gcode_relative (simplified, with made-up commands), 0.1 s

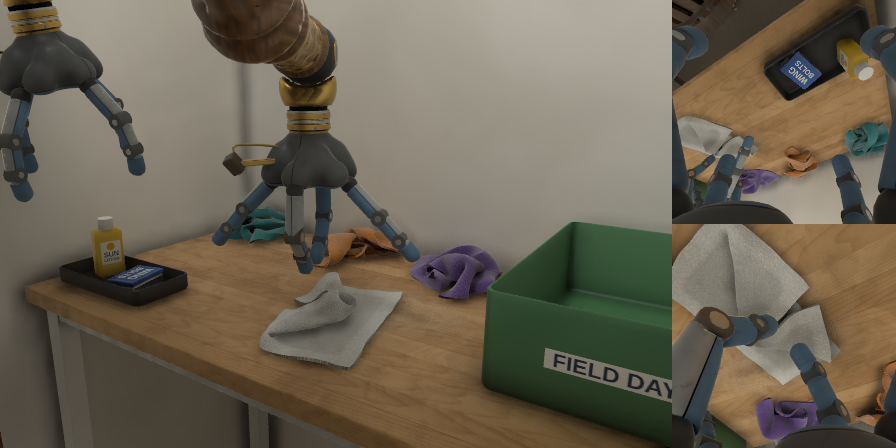R 465 -47 93, 0 0 -100, 97 24 0, 25, tips 0 -22 179, 146 0 157, 0 23 179, -146 0 157. L 317 251 226, 21 -1 -98, -17 99 -4, 180, tips 0 100 179, 99 0 179, 0 -99 179, -100 0 179. Base. Camera -181 -481 339, 83 50 -25, 52 -86 0

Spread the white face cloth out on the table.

T1 G91 G1 X0.2 Y1.2 Z-0.3 A0.1 B-0.2 C-1.2 S25.3
T2 G91 G1 X0.0 Y0.0 Z0.0 A0.0 B0.0 C0.0 S180.1
